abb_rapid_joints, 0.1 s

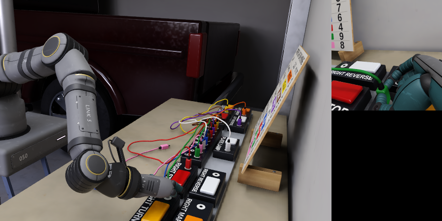R joints -1 65 -38 81 -69 -78 116, 600 -36 58, 3 81 -59, 100 -1 4, 4, tips 15 26 91, 15 48 93, 6 38 52. Torso joints 565. Base. Camera 780 -609 432, -32 90 -29, 94 35 6
MoveAbsJ [-1.2,64.7,-37.6,80.6,-68.7,-77.6,116.1], vmax, fine, tool0;
g_MoveTo 4.2;
Set_thumb [15.1,26.5,91.3];
Set_index [15.1,48.2,92.7];
Set_middle [5.6,38.3,52.4];
Set_torso [565.0];
Set_base [0.0,0.0,0.0];

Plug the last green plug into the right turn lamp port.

MoveAbsJ [-1.6,64.8,-38.4,80.5,-68.9,-77.0,115.5], vmax, fine, tool0;
g_MoveTo 0.0;
Set_thumb [17.0,46.2,79.2];
Set_index [20.3,29.5,78.0];
Set_middle [5.7,38.4,52.4];
